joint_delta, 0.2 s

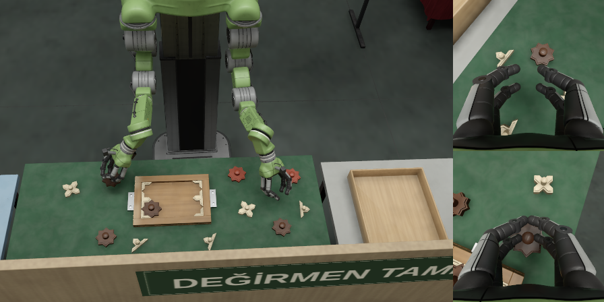R joints 1 -36 94 52 108 114 -68, 500 -349 82, 22 -57 -79, -93 -37 0, 0, tips 18 -7 146, 18 6 146, -18 16 147, -18 -19 147. L joints 4 -8 63 66 133 103 -101, 631 303 96, 54 30 -79, 48 -88 -1, 27, tips 18 22 146, 18 -22 146, -18 -22 146, -18 22 146. Torso joints 679. Base. Camera 1506 -63 1674, -56 10 -82, 9 99 5

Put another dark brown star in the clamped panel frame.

R448486511518518490465500t500502500i500497499m500495499r500505499 L500501500499500500500501i500500500m500500500r500500500 B500500500
